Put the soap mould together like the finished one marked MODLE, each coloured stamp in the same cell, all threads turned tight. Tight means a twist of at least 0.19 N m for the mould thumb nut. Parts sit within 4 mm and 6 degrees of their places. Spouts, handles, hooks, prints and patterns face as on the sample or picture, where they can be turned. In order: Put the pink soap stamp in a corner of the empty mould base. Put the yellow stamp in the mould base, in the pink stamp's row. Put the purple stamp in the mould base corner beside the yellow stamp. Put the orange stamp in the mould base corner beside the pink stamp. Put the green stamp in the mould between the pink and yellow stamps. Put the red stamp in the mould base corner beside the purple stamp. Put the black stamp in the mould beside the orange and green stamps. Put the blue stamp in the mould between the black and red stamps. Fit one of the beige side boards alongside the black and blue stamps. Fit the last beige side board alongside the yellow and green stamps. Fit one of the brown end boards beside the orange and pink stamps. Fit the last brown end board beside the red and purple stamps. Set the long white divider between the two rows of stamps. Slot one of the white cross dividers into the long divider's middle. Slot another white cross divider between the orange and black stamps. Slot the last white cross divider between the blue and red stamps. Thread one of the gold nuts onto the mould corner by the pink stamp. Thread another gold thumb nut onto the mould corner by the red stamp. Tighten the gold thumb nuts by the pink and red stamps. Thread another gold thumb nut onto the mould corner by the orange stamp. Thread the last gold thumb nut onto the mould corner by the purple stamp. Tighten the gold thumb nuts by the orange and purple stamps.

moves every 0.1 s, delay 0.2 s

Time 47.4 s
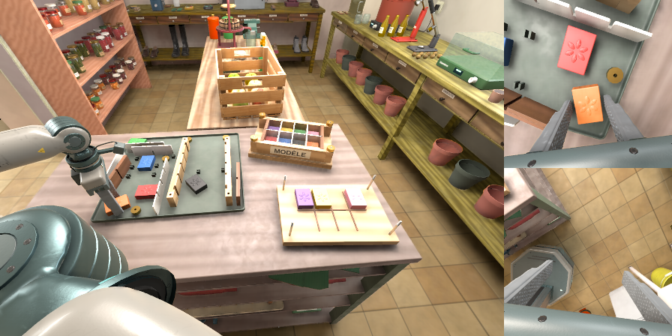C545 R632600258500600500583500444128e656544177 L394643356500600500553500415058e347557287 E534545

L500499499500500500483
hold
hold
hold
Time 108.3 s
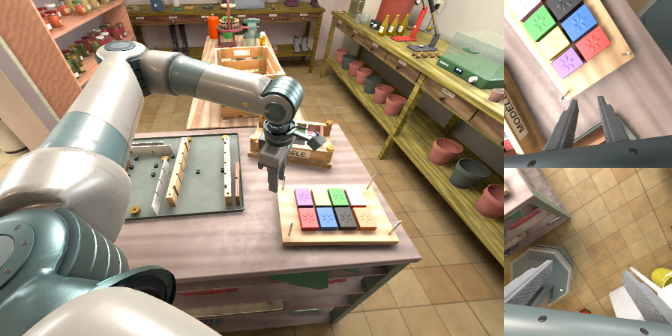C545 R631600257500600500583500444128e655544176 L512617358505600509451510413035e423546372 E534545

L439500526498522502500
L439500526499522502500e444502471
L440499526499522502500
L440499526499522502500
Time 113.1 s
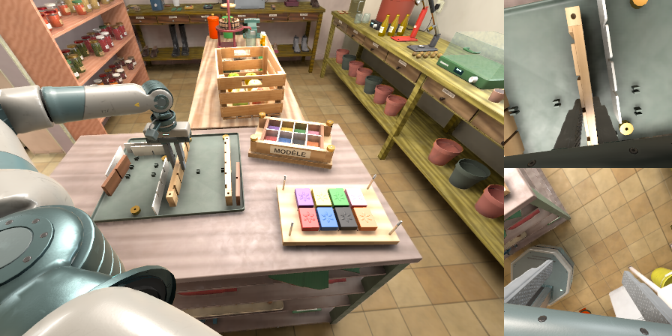C545 R632600257500600500583500444128e656544177 L435635392500600499400500494019e371553339 E534545

L508445495501497500500
L516443491500494500500
L529452484500489500500
Re499500501 L541465478500485501500e518491520
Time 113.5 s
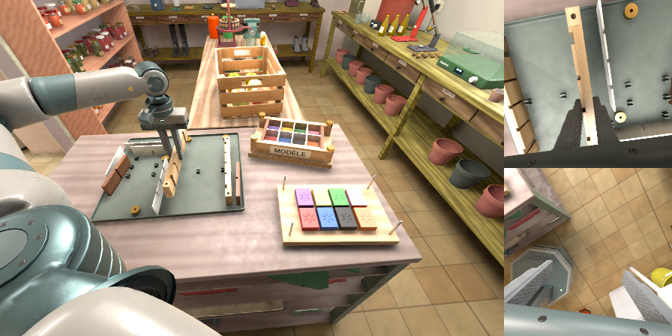C545 R632600257500600500583500444128e656544177 L437621391500600500400500491019e371552338 E534545

L552479472500482501500
L559487469500480500500
L562493466499479499500
L563497466499479499500
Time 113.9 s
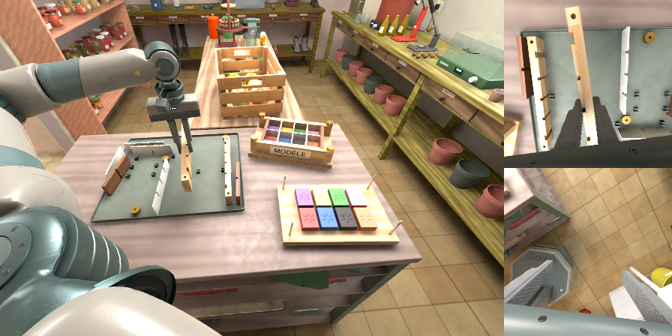C545 R632600257500600500583500444128e656544177 L452612384499600500404499473019e377549345 E534545

L563498466500479499500
L563499466500478499500e549492535
L563499466500478499500e551490534
L563499466499477499500e556489533
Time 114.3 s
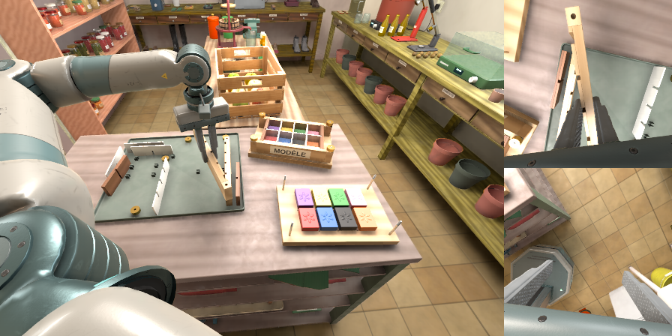C545 R631600257500600500583500444128e656544177 L476611372500600500415500447019e390547356 E534545

L563498466499478499500
L563498466500478499500
L563498466500478499500
L563499466500477500500
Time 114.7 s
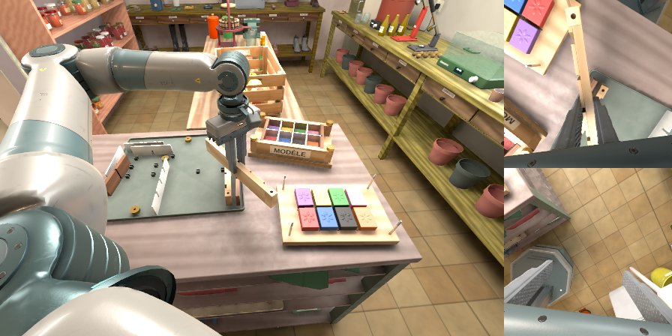C545 R631599257500600500583500444128e656544177 L494611362500600500429500430019e409544367 E534545

L563499466500477500500e575491520
L563499466500478499500
L563499466500478499500
L562499466500478499500
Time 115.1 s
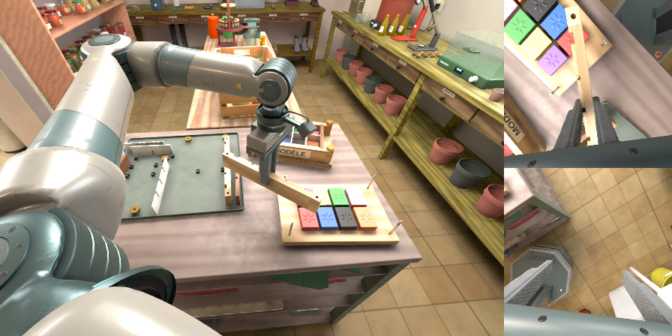C545 R631600257500600500583500444128e655544177 L515611352499600500449500414019e434541374 E534545

L562499467500478499500
L562499467500478499500e575494497
L561499468500479499500
L558498469500480499500
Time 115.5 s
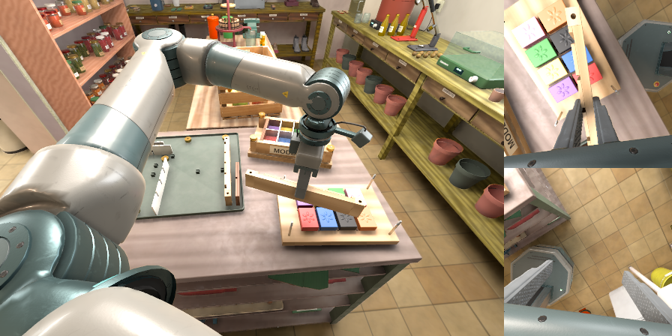C545 R631600257500600500583500444128e655544177 L536611341500600500472500404019e459540376 E534545

L551498472500482499500
L542498477500485499500
L530499483500489499500
L519499489500492499500
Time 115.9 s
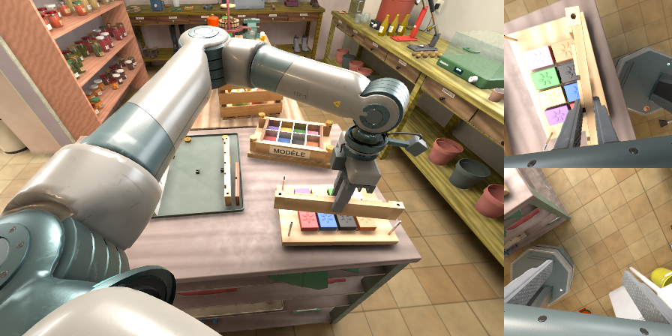C545 R631600257500600500583500444128e655544177 L555611331500600500495500400019e479539372 E534545

L509499494
hold
hold
hold
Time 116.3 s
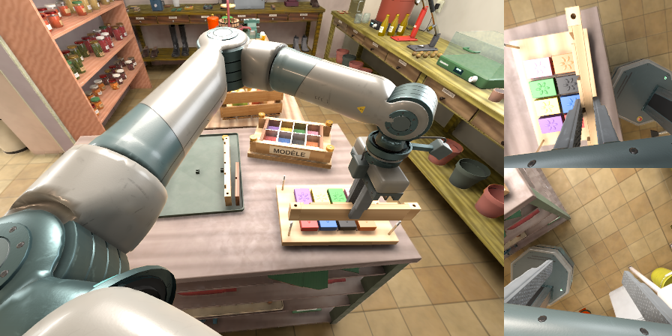C545 R631600257500600500583500444128e655544177 L559611329500600500501500400019e485539371 E534545

hold
hold
hold
L497499500
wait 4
